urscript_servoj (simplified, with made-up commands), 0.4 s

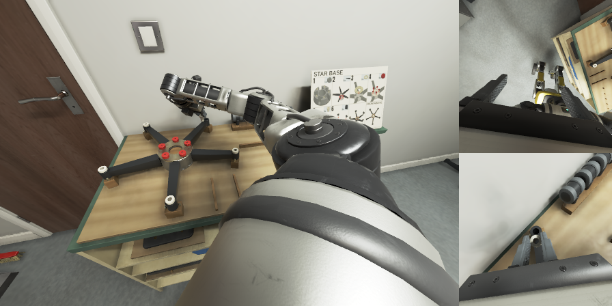R joints 62 58 -55 76 -147 100 91, 504 -552 121, 6 -64 -76, -100 -10 0, 22. L joints 169 40 -124 89 -34 116 -136, 295 235 485, 0 0 -100, 0 -100 0, 110. Torso joints 369. Base. Head -60 42. Camera 82 -72 449, 37 -64 -67, -87 -50 0
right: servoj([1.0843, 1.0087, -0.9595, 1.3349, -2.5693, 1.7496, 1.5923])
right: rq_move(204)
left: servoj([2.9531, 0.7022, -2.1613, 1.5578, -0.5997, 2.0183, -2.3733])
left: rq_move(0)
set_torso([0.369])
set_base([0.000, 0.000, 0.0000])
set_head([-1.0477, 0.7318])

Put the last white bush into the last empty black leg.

right: servoj([1.0684, 1.0352, -0.9460, 1.3573, -2.5566, 1.7181, 1.6143])
right: rq_move(255)
left: servoj([2.9536, 0.7020, -2.1609, 1.5577, -0.5987, 2.0188, -2.3725])
set_base([0.000, 0.000, 0.0001])
set_head([-1.0460, 0.7320])
